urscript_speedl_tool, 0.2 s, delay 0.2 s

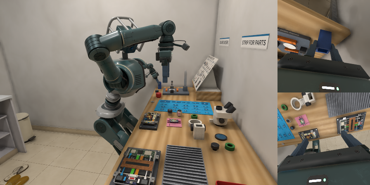R 120 152 732, 0 100 0, -24 0 -97, 110. L 201 420 1724, 45 89 -2, 5 0 100, 42. Base. Camera 484, -1 29 96, 100 5 0

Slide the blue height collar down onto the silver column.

speedl(in_tool([0.000, 0.000, 0.000, 0.00, 0.00, 0.00]), a=5) # right
rq_move(0) # right
speedl(in_tool([-0.073, 0.000, -0.144, 0.00, 0.00, 0.00]), a=5) # left
rq_move(180) # left
set_base([0.000, 0.000, 0.00])
